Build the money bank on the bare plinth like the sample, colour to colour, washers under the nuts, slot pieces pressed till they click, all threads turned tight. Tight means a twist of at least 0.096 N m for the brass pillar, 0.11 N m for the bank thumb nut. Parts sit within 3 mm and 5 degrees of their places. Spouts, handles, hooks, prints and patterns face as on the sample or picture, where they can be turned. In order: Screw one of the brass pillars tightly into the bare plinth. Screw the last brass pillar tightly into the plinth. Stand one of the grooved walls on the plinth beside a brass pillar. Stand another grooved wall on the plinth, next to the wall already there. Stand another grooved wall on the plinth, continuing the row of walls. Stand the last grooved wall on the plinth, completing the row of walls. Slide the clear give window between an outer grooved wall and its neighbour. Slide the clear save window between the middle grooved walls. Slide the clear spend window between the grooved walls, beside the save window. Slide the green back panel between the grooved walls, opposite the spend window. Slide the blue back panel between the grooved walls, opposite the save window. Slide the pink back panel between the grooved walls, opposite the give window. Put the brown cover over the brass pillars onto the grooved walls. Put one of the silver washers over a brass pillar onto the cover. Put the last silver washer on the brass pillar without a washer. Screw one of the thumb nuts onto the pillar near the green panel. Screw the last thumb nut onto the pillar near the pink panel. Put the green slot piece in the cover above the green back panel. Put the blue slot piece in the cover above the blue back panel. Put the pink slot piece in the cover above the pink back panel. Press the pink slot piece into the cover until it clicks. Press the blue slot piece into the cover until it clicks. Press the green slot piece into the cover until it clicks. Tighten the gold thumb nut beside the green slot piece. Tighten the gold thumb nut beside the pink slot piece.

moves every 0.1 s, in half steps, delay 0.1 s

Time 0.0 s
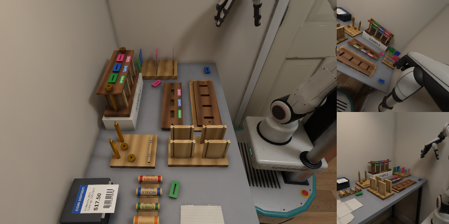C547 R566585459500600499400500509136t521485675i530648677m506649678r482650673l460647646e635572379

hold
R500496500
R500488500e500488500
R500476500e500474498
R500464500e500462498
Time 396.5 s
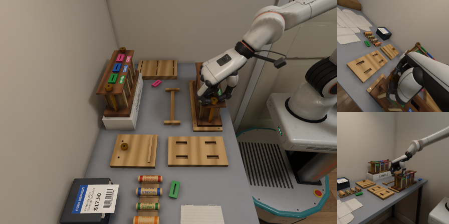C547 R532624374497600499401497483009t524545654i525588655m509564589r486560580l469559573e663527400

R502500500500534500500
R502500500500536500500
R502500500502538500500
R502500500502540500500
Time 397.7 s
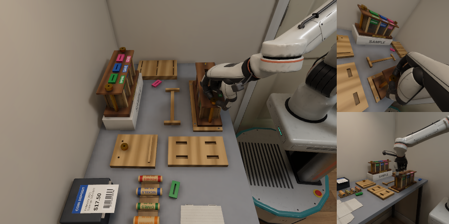C547 R533624374498600503459496591009t524545654i525588655m509564589r486560580l469559573e638526393

R502500500500598496500
R502500500500602496500
R500500500500602498500
R500500500500600498500
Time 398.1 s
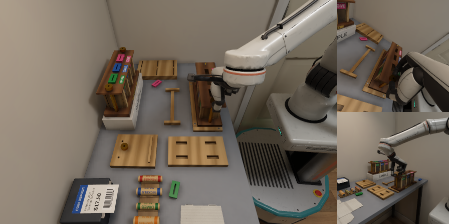C547 R533624373501600504532496595009t524545654i525588655m509564589r486560580l469559573e616532383

R502500500498600498500
R500500500498600498500
R500500500498602498500
R500500500498602500500
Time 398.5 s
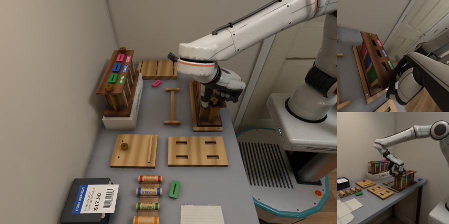C547 R533624372503600503589496546009t523545654i525588655m509564589r486560580l469559573e601540383

R500498500498596500500
R500498502496586500500
R502498504496570500500
R502498504498552502500
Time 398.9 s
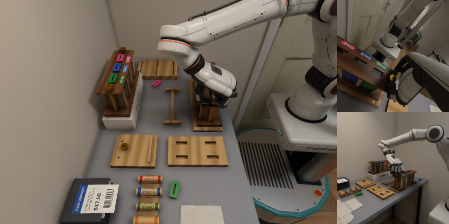C547 R533624372504600500599496483008t521545654i525586655m509564589r486560580l469559573e597541390

R502498502498532502500t505511497r499501499
hold
hold
hold
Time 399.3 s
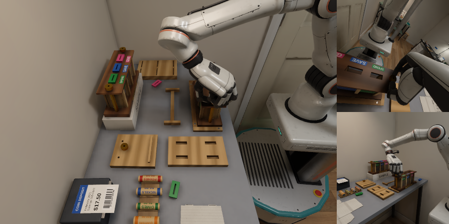C547 R532624372504600499595496470008t522545654i525586655m509564589r485561579l469559573e598540392

Rt503506498i501496498
R504496502t500501500i500499500
Rt500499500i500501500
Rt500499500i499501500
Rt501498499i500502499
Ri500503500
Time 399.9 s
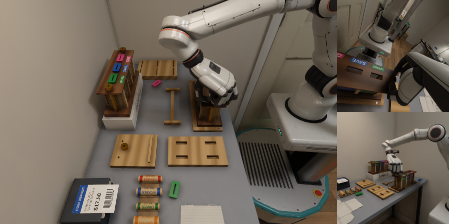C547 R533624372504600499595496470013t521542654i525589655m509564589r485561579l469559573e598540392

Rt501492500i499508500m500499505r500499502l500499502
Rt501491501i498509501m500498510r500497509l500499505
R502494500500488500500t501494501i499507501m500498511r500499507l500498504
R502490500500472500500t501498500m500500509r500499504l501498507
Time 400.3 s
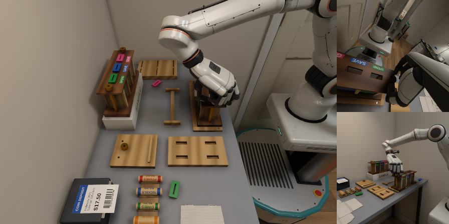C547 R533623372504600499596496473024t522534655i524598656m509561599r486558586l469558577e598540391

R502486500500454500500t501500500m500500506r500500503
R500482500500440500500i500501500l500501504
R496478498502434500500m500500502r500500503l501500503
R490476497502432500500r500500503
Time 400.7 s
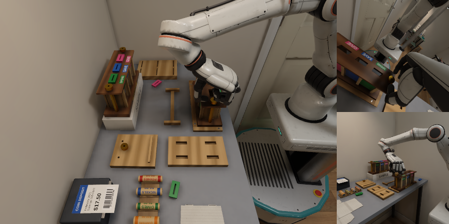C547 R532620372504600500599497515025t523534655i524599656m509561605r486558590l469557583e598541386

R480480493502432500500r500500503
R471486490502432500500l501499501
R467490490504430498500r500499502
R463490490502430500500
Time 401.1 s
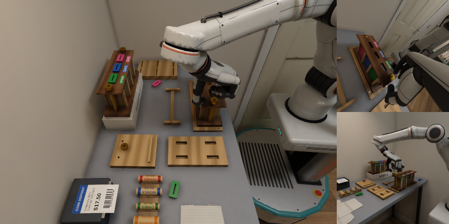C547 R526616370504600502577496563025t523534655i524599656m509562605r486558593l470555585e598542380

R461492487502432502500
R459490487502430502500
R457490487500430502500
R455492487500430504500
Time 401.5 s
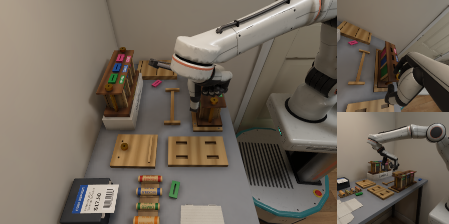C547 R517615367504600503535495594025t523534655i524599656m509562605r486557594l470555585e601541377

R453492485500430504500
R451490485500430504500
R447490485500430504500
R443490482498430504500
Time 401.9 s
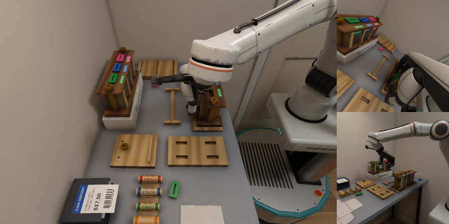C547 R505614363502600505482496598025t523534655i524599656m509562605r486557594l470555585e606538377

R439490482498430504500
R437488482498432504500
R431488480498432504500
R423488477498430506500
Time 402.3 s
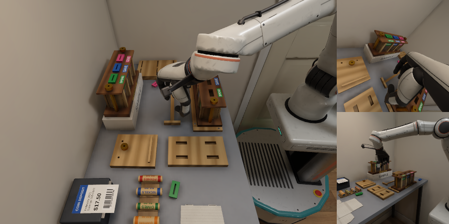C547 R491613358501600504435497576025t523534655i524599656m509562605r486557594l470555585e608536380

R411484474496430506500
R402482470496432504500
R396482469496440506500
R394488467496446506500
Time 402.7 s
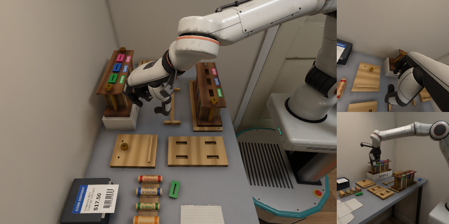C547 R470610351500600503406499535025t523534655i524599656m509562605r486557594l470555585e600541380

R404516472496456506500
R417554477496466506500
R443588482496476506500
R465604490496484506500
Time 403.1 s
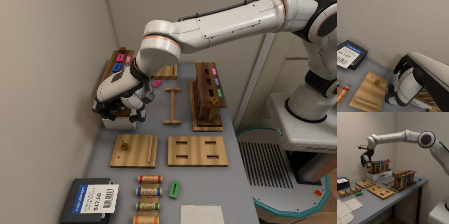C547 R452621345499600502400499507025t523534655i524599656m509562605r486557594l470555585e585553379

R480612495496490506500
R490608499496494504500
R496586500
R500556502
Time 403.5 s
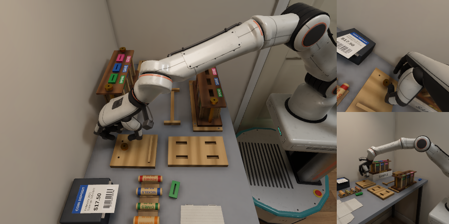C547 R449644344498600501400498502025t523534655i524599656m509562605r486557594l470555585e581558378

R502524502
R502506502
hold
hold
hold
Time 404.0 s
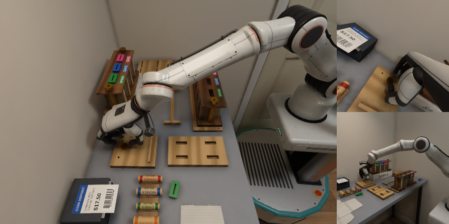C547 R449647344497600500400497502025t523534655i524599656m509562605r486557594l470555585e581558378

R502498502
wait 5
R500496502
hold
R502498502
hold
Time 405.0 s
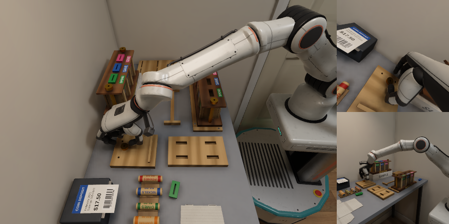C547 R449647344497600500400497502025t523534655i524599656m509562605r486557594l470555585e580558378

R502500502t501504500i500497500
R500508502t501506500i500495500
R500520502
R500524502i500495500
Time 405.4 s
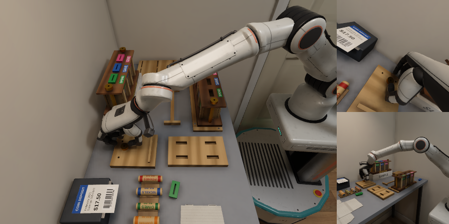C547 R449650344497600500400497502018t524539655i524595656m509562605r486557594l470555585e580559378

R502518502i501495500
R504508502t500501500i501495500
R502500500t500502500i500495500
Rt500503500i500495500
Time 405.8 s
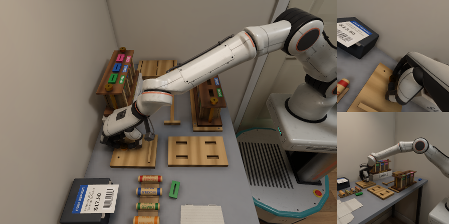C547 R449653344497600500400497502013t524541655i525590657m509562605r486557594l470555585e579560378

Rt500504500i500495500
Rt500499500i500499500
R502496502t501503498i501496498m500500499r500500499l500500499
R502492502t501507497i502493496m500500495r500500496l500500496
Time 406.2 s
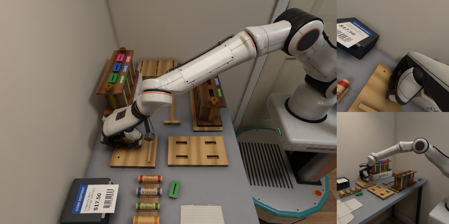C547 R449653344497600500400497502011t524542655i525588657m509561605r486557593l470555584e579560378

R502484502t501510496i502490495l501500496
R502472502m500500495r500500496l501501496
R502466502t500510496i501490496m500500496r500500496l501501496
R502468502t500510497m500500496r500501496
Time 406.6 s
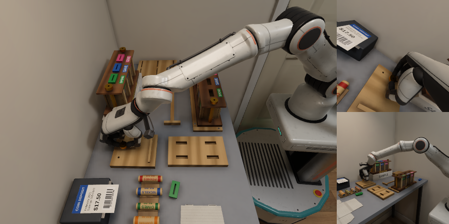C547 R448648344497600500400497502009t525544654i525586656m509562598r486557588l470556579e580558378

R502478500t500508498i501492497m500500496r500501496l501501497
R502488500t500505499i501495498m500500496r500501496l500501497
Rt500504499i501496499m500500496r500501496l500501497
Rm500501496r500501496l500501497
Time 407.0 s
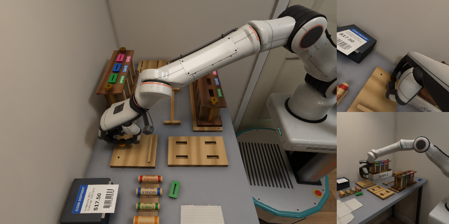C547 R448645344497600500400497502009t525543655i525587657m509562592r486558582l470558574e580558378

Rm500501497
R502494502m500502498r499502498l500501498
R502474502500494500500
R502450502500488500500
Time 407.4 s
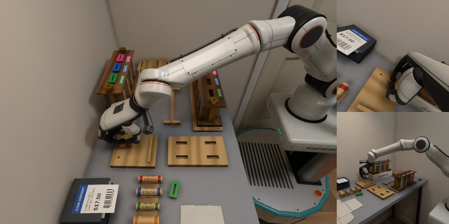C547 R448644344497600500400497500010t525543655i525587657m509564590r486560580l469559572e581558379

R504422502500482500500t500505498i500494497r500502499l500501500
R504402502500478500500t500504498i500495497m500500499
R502388502500474500500t500505498i501494497
R504390506498474500500t500507498i501493497
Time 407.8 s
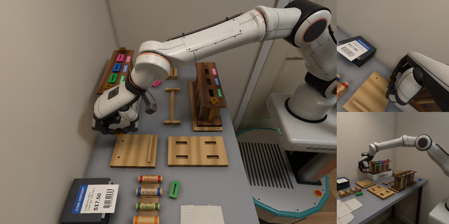C547 R448624344497600501401497484011t525543654i525586656m509564589r486561579l469560572e583555381

R515394517498474500500i501492497
R530402532498474500500t501509497
R549422551498474500500t501510496i502491496
R564444568500472498500i502490495
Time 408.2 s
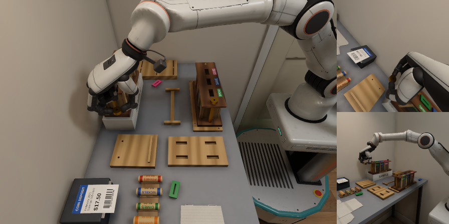C547 R456602352496600499407496462010t525544654i525586656m509564589r486561579l469560572e588549387

R573468577500474498500t501511496i502489495
R575484581498474498500
R577496583498474496500
R575504581500474496500
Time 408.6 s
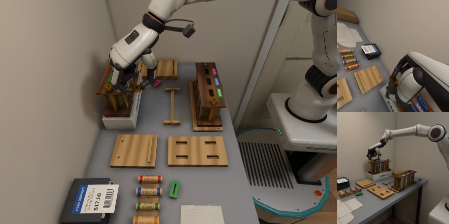C547 R469599368496600498416496447009t525544654i525586656m509564589r486561579l469560572e601538396

R575510581500474496500
R577514581500474496500
R577518583500474496500
R577520581500474496500
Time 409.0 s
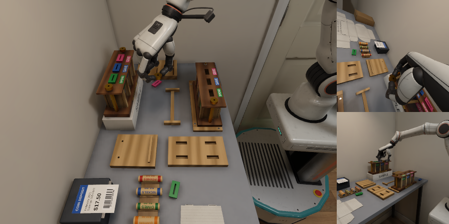C547 R485602385496600498428496431009t525544654i525586656m509564589r486561579l469560572e611533402

R577522581500472496500
R577524581500472496500
R575524581500474494500
R575524579500474494500
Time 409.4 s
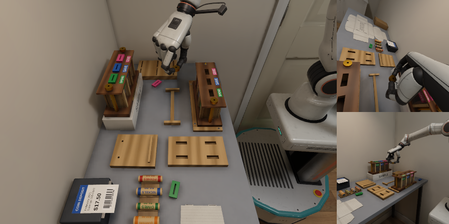C547 R502607405496600497445495416009t525544654i525585656m509564589r486561579l469560572e617531407

R575524579500474494500
R577524579500474494500
R575524579500474496500
R575526579500474494500
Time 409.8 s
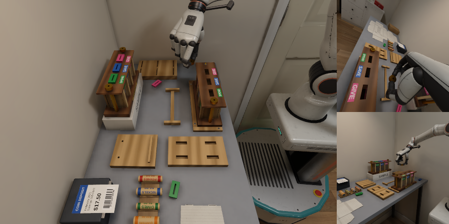C547 R516611420496600496461495408009t525544654i525585656m509564589r486561579l469560572e619531411

R573526577502474494500
R568528570502476494500
R553530553500482494500
R534528534500488494500
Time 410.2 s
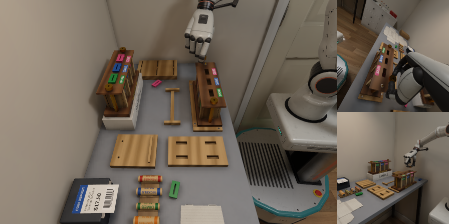C547 R530617435497600496477495403009t525544654i525585656m509564589r486561579l469560572e619532416

R517518515
hold
R504500498t500509497i501491496
Rt500506498i501494498
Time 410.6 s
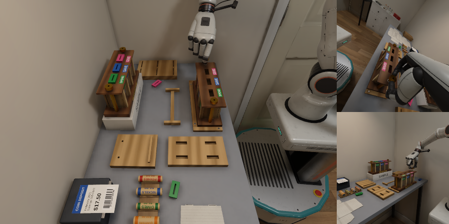C547 R532619437499600496480496402009t525544654i525586656m509564589r486561579l469560572e618533417

Rt500505498i501495498
hold
hold
hold
hold
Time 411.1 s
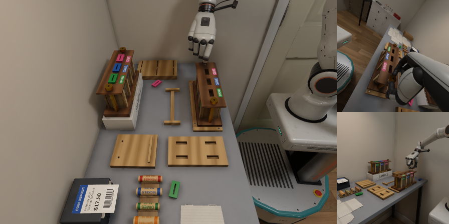C547 R532619437500600496479496402010t525543655i525586657m509564589r486561579l469560572e618533417

R502500498
hold
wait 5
R502504500
R502508500
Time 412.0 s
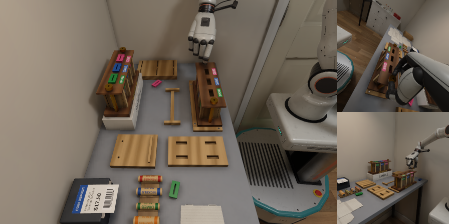C547 R532620437500600496479496402010t525543655i525586657m509564589r486561579l469560572e618533417

R502514498
R502514498
R502508500
hold
